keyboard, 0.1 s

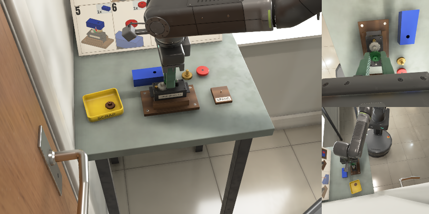R 8 657 664, 0 100 0, -16 0 99, 22. Camera 739, -1 75 66, 100 2 0

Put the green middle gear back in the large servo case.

> f3 x11
